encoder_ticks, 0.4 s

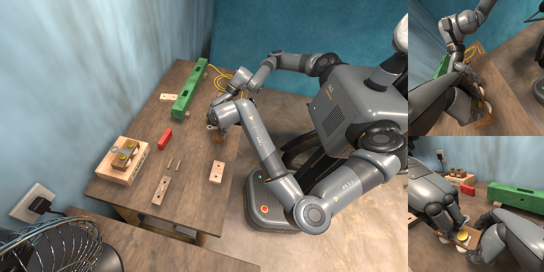R joints 35 61 -43 128 52 -59 81, 529 -55 29, -14 56 -82, 99 2 -15, 43, tips 17 17 123, 26 76 125, 6 76 124, -14 43 56. L joints 55 48 -42 110 93 -75 -27, 521 22 58, 0 0 -100, 2 100 0, 18, tips 18 -30 123, 25 -64 124, 6 -65 124, -13 -40 64. Torso joints 552. Base. Camera 608 555 674, -1 -62 -78, -100 -6 6
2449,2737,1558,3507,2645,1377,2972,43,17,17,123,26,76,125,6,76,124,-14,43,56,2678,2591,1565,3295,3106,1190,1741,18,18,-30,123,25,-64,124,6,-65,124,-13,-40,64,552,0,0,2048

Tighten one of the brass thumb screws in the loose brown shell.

2449,2737,1558,3505,2648,1378,2969,28,18,41,119,25,66,123,6,64,121,-13,43,56,2628,2634,1508,3463,2729,1237,2361,23,17,-28,124,25,-67,124,6,-67,124,-13,-40,65,552,0,0,2048
